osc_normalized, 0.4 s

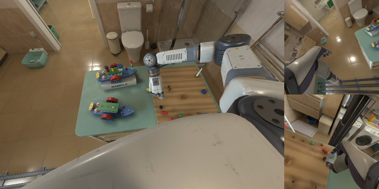R 372 -264 129, -11 -25 -96, -92 38 0, 18, tips 15 25 124, 16 70 125, 6 45 63, -10 42 56, -22 41 51. L 338 506 532, 0 0 -100, -100 0 0, 96, tips 15 12 123, 21 -106 124, 4 -106 125, -13 -107 122, -28 -104 102. Base. Head -23 60. Camera 112 -26 707, 46 -19 -87, -39 -92 0

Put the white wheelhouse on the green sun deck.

[0.112, 0.574, -0.001, 0.009, -0.003, -0.070, 0.95, 0.000, 0.000, 0.000, 0.000, 0.000, 0.000, 0.000, 0.000, 0.000, 0.000, 0.000, 0.000, 0.000, 0.000, 0.000, 0.000, 0.000, 0.000, 0.000, 0.000, 0.000, -1.00, 0.000, 0.000, 0.000, 0.000, 0.000, 0.000, 0.000, 0.000, 0.000, 0.000, 0.000, 0.000, 0.000, 0.000, 0.000, 0.000, 0.000, 0.000, 0.000, 0.000]
